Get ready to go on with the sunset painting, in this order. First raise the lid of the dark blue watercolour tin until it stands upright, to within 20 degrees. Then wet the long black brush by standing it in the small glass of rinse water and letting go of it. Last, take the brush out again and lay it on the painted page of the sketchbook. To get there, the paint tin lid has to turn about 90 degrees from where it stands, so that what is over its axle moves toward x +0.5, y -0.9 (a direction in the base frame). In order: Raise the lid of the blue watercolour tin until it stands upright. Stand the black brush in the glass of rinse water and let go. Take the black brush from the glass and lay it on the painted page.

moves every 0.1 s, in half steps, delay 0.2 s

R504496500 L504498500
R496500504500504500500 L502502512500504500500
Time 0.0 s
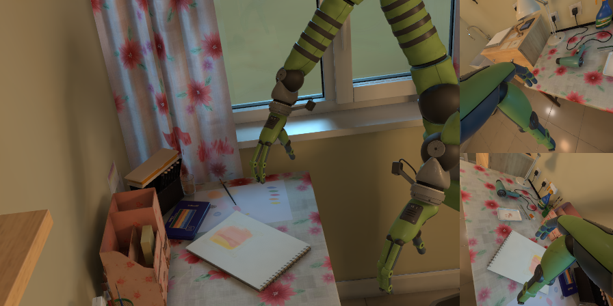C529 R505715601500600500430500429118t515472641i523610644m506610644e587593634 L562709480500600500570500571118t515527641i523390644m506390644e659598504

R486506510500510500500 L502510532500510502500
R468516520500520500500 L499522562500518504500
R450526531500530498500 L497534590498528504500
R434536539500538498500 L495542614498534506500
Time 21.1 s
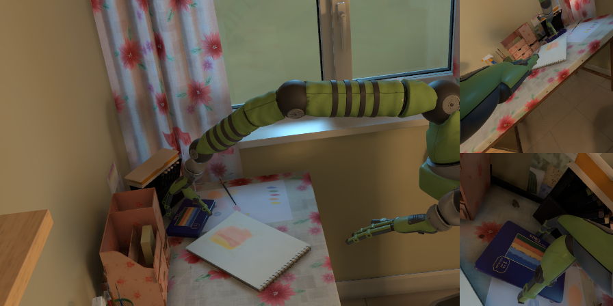C529 R430775642513599497405513529118t515473641i523610644m506611644e522666609 L574750533480598506594521472031t563378585i527338612m504326619e648645454

R510476498506500530500
R514474498510500536500
R518472498513502540500
R518470496515502542500
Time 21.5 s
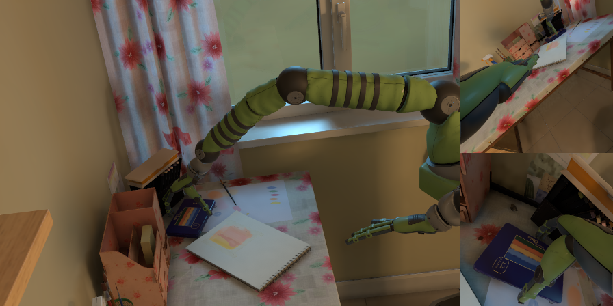C529 R430773642500600499404500529118t515473641i523610644m505611644e525656616 L574750533480598506594521472031t563378585i527338612m504326619e648645454

R518468494515500544500m501499499
R516468492515498548500
R518472490513498550500
R520476490513500550500
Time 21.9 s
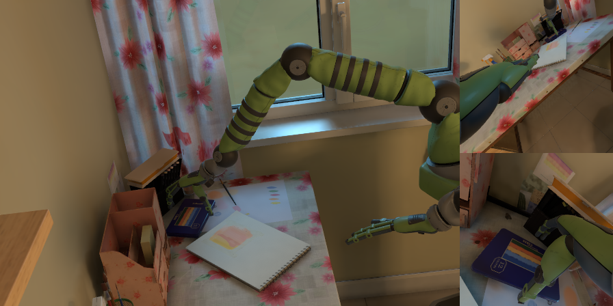C529 R431769642477597508407476529118t515473641i523610644m506610644e530648632 L574750533480598506594521472031t563378585i527338612m504326619e648645454

R522480490513500550500
R524486490515500548500
R526490492515500548500
R528492492515500548500
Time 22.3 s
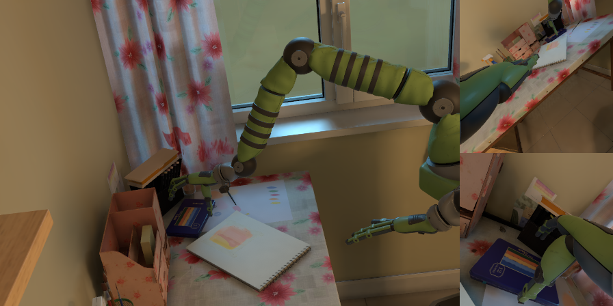C529 R433765641449585516419447525118t515473641i523610644m506610643e532650638 L574750533480598506594521472031t563378585i527338612m504326619e648645454

R530496494515500548500
R530498494515500548500
R528500494513500544500
R526500494513500540500
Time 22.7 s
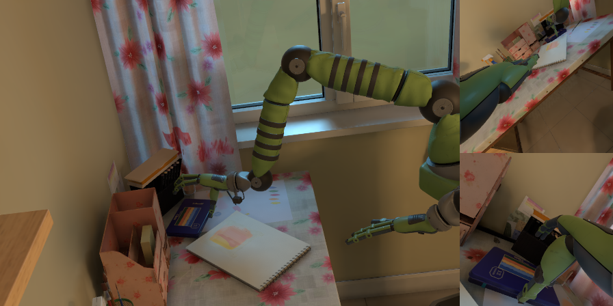C529 R436763640429567522436426520118t515473641i523610644m506610643e529657639 L574750533480598506594521472031t563378585i527338612m504326619e648645454

R520502496510500532500
R514502498508500524500
R502500502504500516500
R494498504
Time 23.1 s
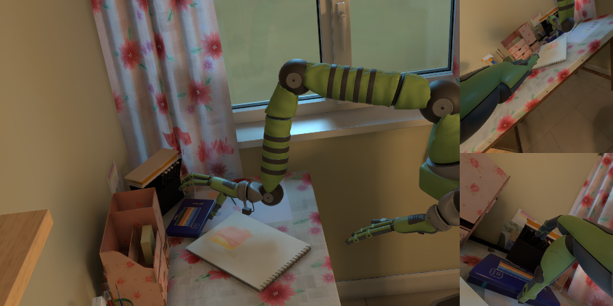C529 R438762639419554524449416516118t515473641i523610644m506610643e527666638 L574750533480598506594521472031t563378585i527338612m504326619e648645454

R488492504
R488486504
R490478504
R494472504t501500500
